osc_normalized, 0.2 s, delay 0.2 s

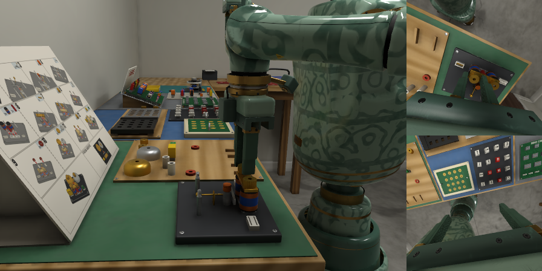R 332 -245 302, 0 0 -100, 0 -100 0, 110. L 385 375 71, 0 0 -100, -18 98 0, 28. Base. Camera 488 893 266, -6 -96 -27, -100 6 1

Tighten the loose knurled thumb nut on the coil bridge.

[0.000, 0.000, 0.000, 0.000, 0.000, 0.000, -1.00, 0.002, 0.006, -0.007, 0.014, -0.001, 0.642, 0.48, 0.000, 0.000, 0.000]
